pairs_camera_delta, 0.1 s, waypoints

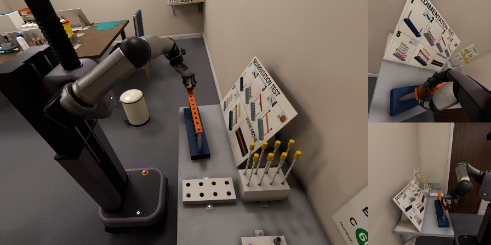R 23 -173 873, 9 73 67, 70 44 -56, 23, tips 11 21 104, 20 57 105, 5 56 104, -8 34 50. Base. Camera 1437, -9 -73 -67

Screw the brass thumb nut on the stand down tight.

position x=+0 y=+0 z=+0 rotation rx=+0.9 ry=+10.5 rz=+9.2 grip=-1 thumb thumb_x=-1 thumb_y=-1 thumb_z=+0 index index_x=+0 index_y=+1 index_z=+0 middle middle_x=+0 middle_y=+1 middle_z=+0 ring ring_x=+0 ring_y=+0 ring_z=+1 | base forward=+0 left=+1 turn_left=+0.0
